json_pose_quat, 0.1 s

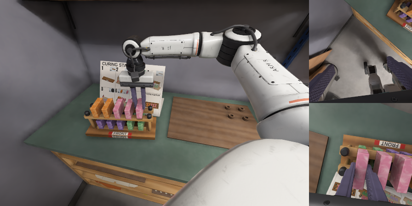R 514 -238 168, 0 0 -100, 63 78 0, 24. L 480 215 404, 0 0 -100, 0 -100 0, 128. Base. Head -36 40. Camera 139 -50 533, 62 -45 -64, -59 -81 0
{"right": {"position": [0.514, -0.238, 0.168], "rotation": [0.000, 0.335, 0.942, 0.000], "gripper": 0.024}, "left": {"position": [0.480, 0.215, 0.404], "rotation": [0.000, 1.000, 0.000, 0.000], "gripper": 0.128}, "base": [0.000, 0.000, 0.000], "head": [-0.627, 0.697]}

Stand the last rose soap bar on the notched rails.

{"right": {"position": [0.514, -0.237, 0.162], "gripper": 0.000}, "left": {"position": [0.480, 0.216, 0.404]}}
